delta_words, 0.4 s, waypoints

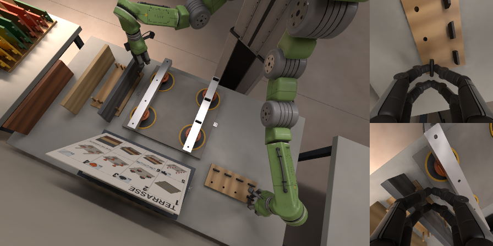R -169 726 570, 6 99 -9, 57 -11 -81, 0, tips 19 -6 146, 18 7 146, -18 7 146, -18 -6 146. L 360 829 -73, 0 100 0, 64 0 77, 2, tips 19 9 146, 18 -8 146, -18 -5 145, -18 4 145. Base. Camera 1691, 5 94 33, 100 -6 0

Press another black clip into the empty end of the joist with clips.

R right 75 down 7 near 55 tipnear 3 ccw 8 tipright 3 open 1t500503499i500496498m500497499r500503498 L left 26 up 72 away 20 cw 13 close 2t500474484i500537475m500533476r500468477 B500500500
